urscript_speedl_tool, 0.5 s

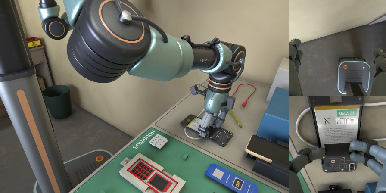R 203 392 454, 2 100 0, 66 -1 75, 41, tips 0 -30 129, 12 28 130, -12 29 131. L -97 238 1097, 31 93 20, 54 0 -84, 126, tips 0 75 145, 12 -74 147, -12 -74 147. Base. Camera 398, 0 51 86, 100 0 0

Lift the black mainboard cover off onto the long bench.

speedl(in_tool([-0.001, 0.000, 0.003, 0.00, 0.00, 0.00]), a=5) # right
rq_move(190) # right
set_thumb([0.000, 0.010, 0.000]) # right
set_index([0.000, -0.010, 0.000]) # right
set_middle([0.000, -0.010, 0.000]) # right
speedl(in_tool([0.000, 0.000, 0.000, 0.00, 0.00, 0.00]), a=5) # left
rq_move(0) # left
set_thumb([0.000, 0.000, 0.000]) # left
set_index([0.000, 0.000, 0.000]) # left
set_middle([0.000, 0.000, 0.000]) # left
set_base([0.000, 0.000, 0.000])
